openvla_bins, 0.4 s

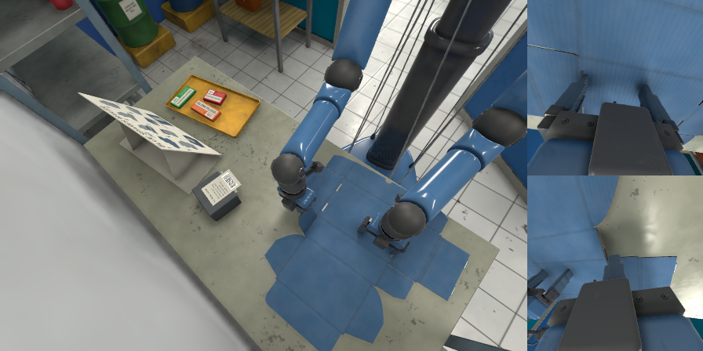R 117 100 771, 27 51 81, -74 -43 52, 0. L 344 192 759, 12 43 90, -78 -52 35, 94. Base. Camera 820, -13 -42 -90

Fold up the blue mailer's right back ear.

154 146 116 124 133 126 0 128 128 128 128 128 128 255 128 128 128
